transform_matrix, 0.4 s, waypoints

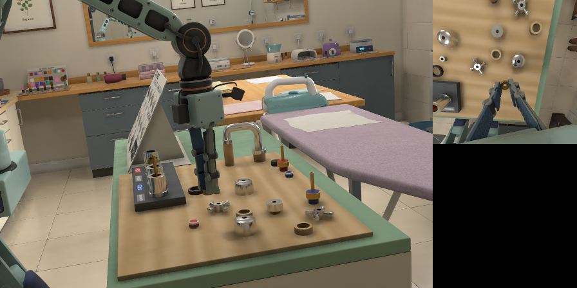R 502 -190 115, 1 -1 -100, 32 -95 1, 20. Base. Camera 365 -1171 436, 16 96 -24, 98 -19 -10
matrix: 0.946 0.325 0.009 0.502 0.325 -0.946 -0.006 -0.190 0.007 0.008 -1.000 0.115; gripper: 0.020
base: 0.000 0.000 0.000

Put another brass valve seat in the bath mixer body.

matrix: 0.946 0.325 0.003 0.461 0.325 -0.946 -0.001 -0.056 0.003 0.002 -1.000 0.161; gripper: 0.011
